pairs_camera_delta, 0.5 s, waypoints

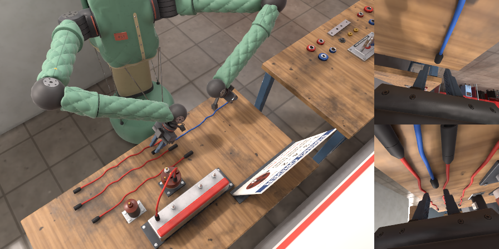R -150 106 1333, -51 74 45, 62 67 -41, 32. L 236 -152 1490, 50 6 86, -62 -67 41, 35. Base. Camera 1242, 0 -52 -85

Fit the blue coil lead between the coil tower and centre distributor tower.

R: position x=-1 y=+16 z=+27 | L: position x=+0 y=+17 z=+26 rotation rx=+0.0 ry=+0.0 rz=+0.0 | base forward=+0 left=+0 turn_left=+0.0
